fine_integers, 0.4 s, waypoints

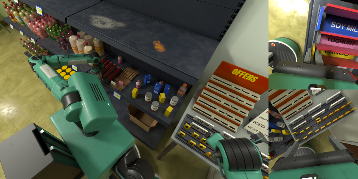R 357 -409 372, 41 -9 -91, -21 -98 0, 110. L 393 534 32, 0 0 -100, 99 16 0, 15. Base. Camera 39 -248 916, 43 41 -81, 71 -70 2
35714,-40901,37235,30081,-3171,6592,11000,39324,53413,3183,20359,23879,36,1476,0,0,0

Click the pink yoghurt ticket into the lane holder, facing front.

35738,-40889,37188,30092,-3178,6590,11000,39271,53354,6101,20412,23828,3,1376,-4,-4,0
